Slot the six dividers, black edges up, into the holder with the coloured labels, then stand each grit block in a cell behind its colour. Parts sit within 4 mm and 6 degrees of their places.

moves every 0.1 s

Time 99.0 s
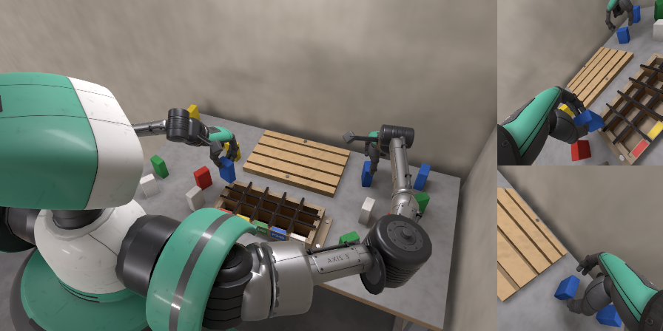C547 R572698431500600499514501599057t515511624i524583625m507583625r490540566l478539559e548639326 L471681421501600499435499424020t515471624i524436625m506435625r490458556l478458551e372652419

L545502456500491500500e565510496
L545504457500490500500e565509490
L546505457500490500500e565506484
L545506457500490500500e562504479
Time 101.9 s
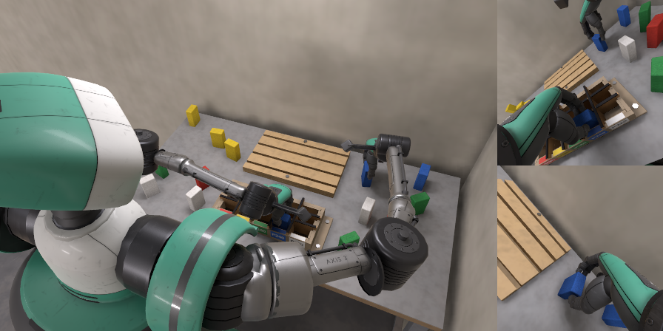C547 R572704430500600500514500599044t515517624i524575625m507576625r490540566l478539559e548642326 L505700387501600501459501409023t515473624i524435625m506434625r490457556l478458551e420652407

Rt500499500i500495500m500495500 L500495500t500502500i500498500m500498499
Rt500501500i500499500m500499500 L500488500t500503500i500497500m500497500
Rt500507499i500499499m500499499r500500499l501500499 L499484503t500506500i500494500m500494500r500502503l500501503
Rt501514498i500498499m500497499r500500497l501500497 L496485507r500503504
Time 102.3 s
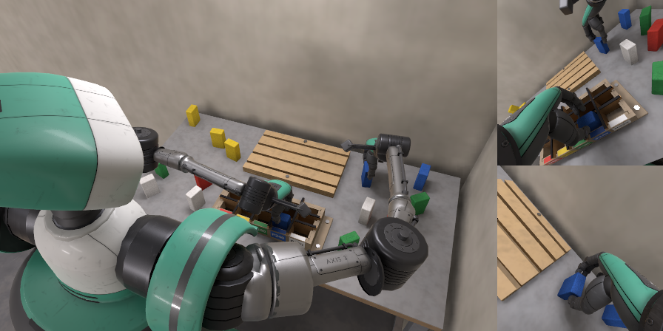C547 R572704430500600500514500599042t515517624i524574625m507574625r490540565l479539559e548642326 L505695388501600500459501409032t515477624i524430625m506429625r490458558l478459552e420650407

R499496499t501514498i499495499m499495498 L490489518500499500500i500496500r500502506l501502506
R497489498500499499500t501513498i499493499m499493498r500500497 L482495531e477494517
R490476495500495499500i499492499r500500497l501500498 L476499543500499500500r500500503l500500503e467494521
R479462489500488500500l501500498 L471500551500498500500r500500502l500500502e460494521
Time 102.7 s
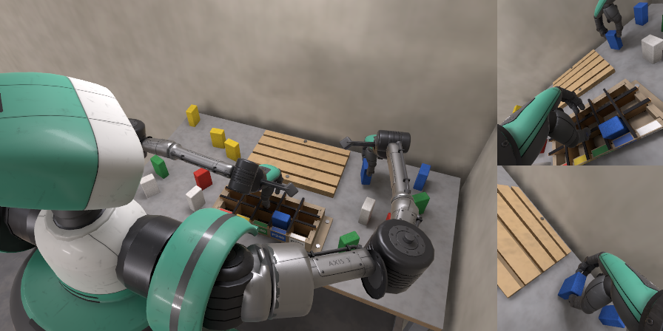C547 R569698429501600500509500600040t515519624i523574625m506574625r490540562l479539556e549640324 L498694402500600500460501408037t514479624i524427625m506427625r490460563l478460557e411648414

R468454482500481500500r500500497l500500498 L469499554r500500502l500500502e457495519
R458456476499476500500i500493499r500500497l500500498 L468499555499499500500r500500502l501501502e456494516
R451465472499472501500 L468500554499499500500r500500502e458494513
R447477470499469501500t500513498r500501497l500501498 L469500555500498500500e460493510
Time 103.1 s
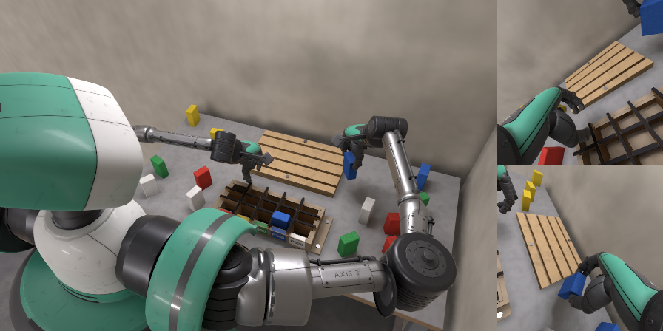C547 R552682420502600501475500597040t515518624i524574625m506574625r490540559l479540553e552634314 L485693424500600500462500407037t514479624i524427625m506427625r490460565l479461559e394646421

R444489469499467501500 L469500555500498500500e463493507
R443496468499466501500 L469499556500498500500e465493504
R444499468500467501500r500501499l500501499 L469499556500498500500e468493502
R444502468500467501500 L469500555500498500500e472493501
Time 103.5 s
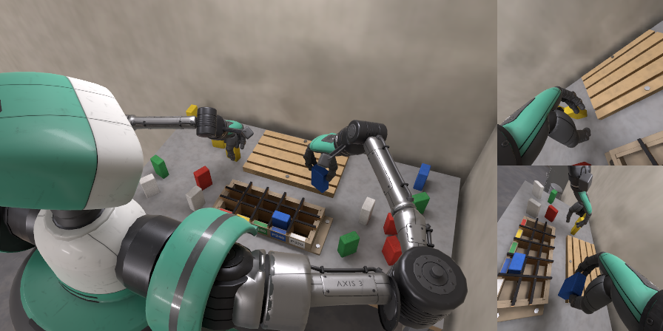C547 R529680407502600501435500576040t515518624i524574625m506574625r490541557l478541552e552633307 L473693447500600499465499406037t514479624i524427625m506427625r490460566l479461559e379643423

R446504469499468501500 L469500555e476493501
R451505472499471501500t501513498r499501499l500501499 L469500555500498500500e479494500
R461504478499477501500 L470502552e484495499
R474503486499484501500 L473504547
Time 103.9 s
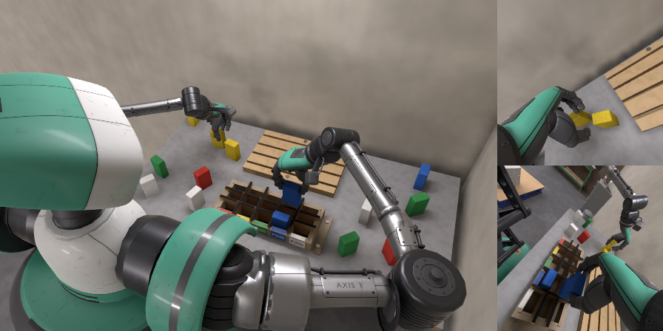C547 R511682397501600501412500547040t515518624i524574625m506574625r490542556l478542551e552634306 L462694470500600499466499406037t514479624i524427625m506427625r490460566l479461559e371640423

R486501492500491501500 L479507537501499500500
R494501496 L486509524
L493507512500499500500
R500500500499500500500
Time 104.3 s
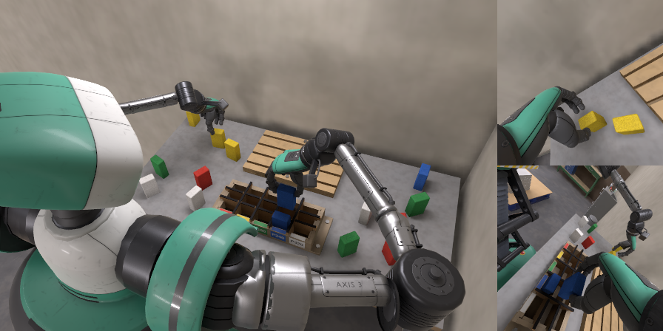C547 R509682396501600502409500542040t515518624i524574625m506574625r490542556l478542551e552634307 L457697479500600498468499405037t514479624i524427625m506427625r490460566l479461559e369641423

hold
hold
L500500500
R500502500500500501500 Lt501498500
R500506500500500502500 L501502500t501494500i500502500m500502500r500500499l500500499
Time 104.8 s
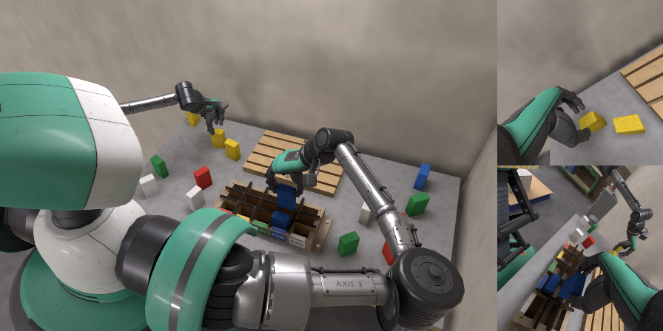C547 R508682396500600501409500542040t515518624i524574625m506574625r490542556l478542551e552635307 L457697479500600499468499405037t515479624i524427625m506427625r490460566l479461559e369641423

R500511500499499502500 L501505499501500500500t500499500i500500501m501500500r500500501l500499500
R500516500 L501508499501499499500t500495499i500503500m500503500r500500499l500500499
R499518500500500500500 L500509499t500501500i500501500m500501500r500500501l500500501
R499519500 L500510500t500501500
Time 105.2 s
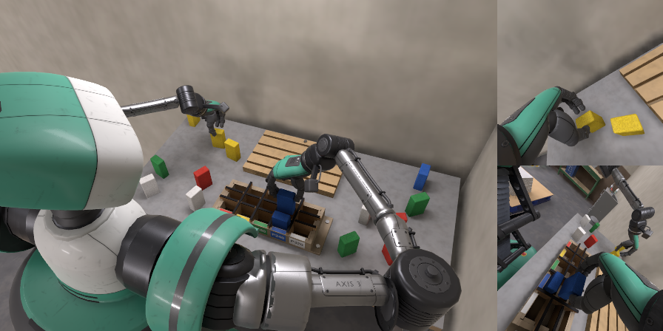C547 R508689396499600500409499542040t515518624i524574625m506574625r490542556l478542551e552637307 L457700479501600500469500405030t515475624i524430625m506429625r490460565l479461559e369642422

R500521500 L500509499
R501527500e499505502 L500507499
R500528500
R500521500
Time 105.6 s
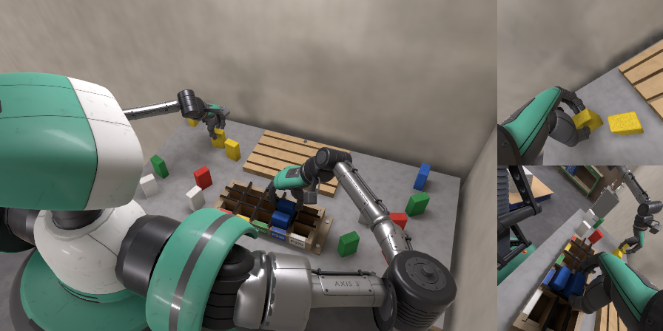C547 R508699396499600500409499542040t515518624i524574625m506574625r490542556l478542551e551639308 L457703478501600499469500405032t515477624i524429625m506429625r490460566l479461560e370644422

R500512500
hold
hold
L500500500
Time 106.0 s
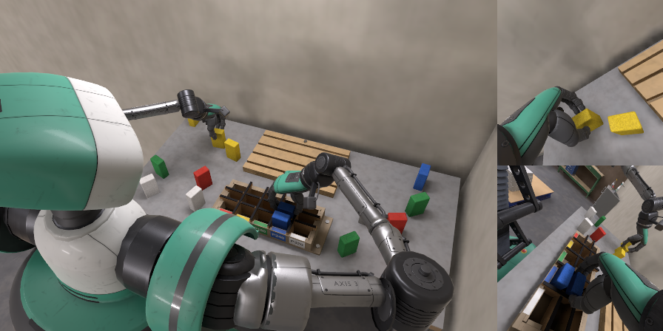C547 R508702396499600500409499542040t515518624i524574625m506574625r490542556l478542551e551640308 L457703478501600500469500405032t515477624i524429625m506429625r490460566l479461560e370644422

hold
Rt501507499i499497499m500497499 Lt500496500i500505500m500504500
Rt500499500i500499500m500499500 L500501500
R500499500i500501500m500501500 Li500505500m500504500
R500498500t500499500i500502500m500502500 Lt500497500i500505500m500504500
